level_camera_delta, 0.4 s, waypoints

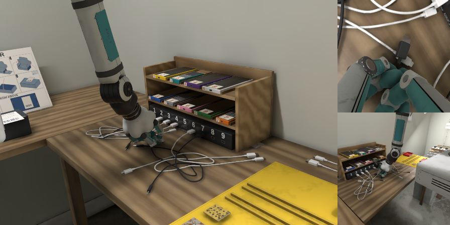R -84 447 968, 29 84 46, 70 14 -70, 6, tips 0 -6 139, -21 7 91, 7 10 147, 14 1 116, 10 -10 116. Base. Camera 459, -2 34 94, 100 7 0

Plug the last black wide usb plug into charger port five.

R500500500500500500494t500507497i501500503m497496499r499496496l502504496 B500500500
